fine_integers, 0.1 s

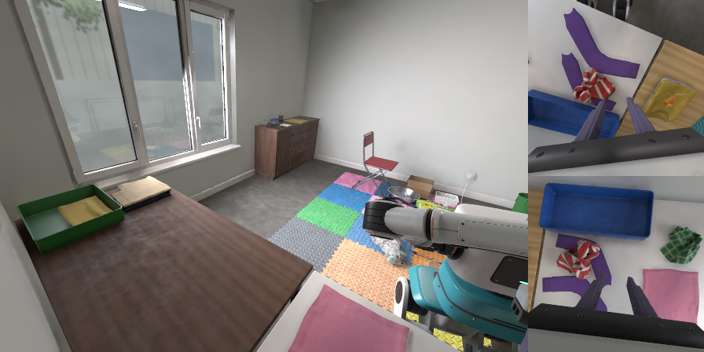R 460 -169 1034, 26 -1 -97, -30 -95 -7, 51. L 474 136 1035, 26 -1 -97, -21 98 -7, 50. Base. Camera 780 -526 1478, -85 -33 -41, -38 93 3
46018,-16936,103361,-30492,4782,-4030,5119,47442,13621,103488,-3130,28623,-603,4998,0,0,0

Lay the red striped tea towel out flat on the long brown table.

46001,-16924,103371,-30492,4777,-4034,5119,47492,13718,102679,-3365,28502,-1041,4998,-4,-2,-1
